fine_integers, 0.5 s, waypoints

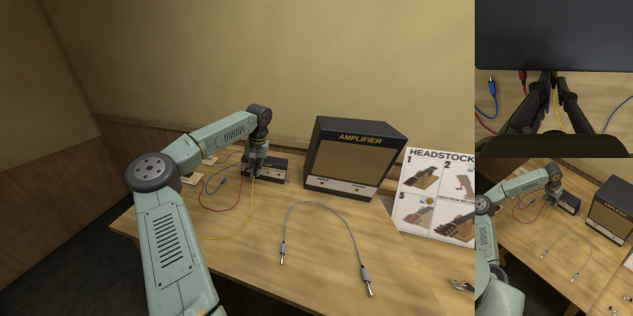R 791 -32 64, 6 -2 -100, -25 -97 0, 10. Base. Camera 245 6 463, 85 6 -52, 7 -100 0
79053,-3212,6412,31053,-3904,986,998,0,0,0

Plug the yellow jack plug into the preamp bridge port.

80279,-3580,6435,31038,-3906,1132,14,12,-5,-2
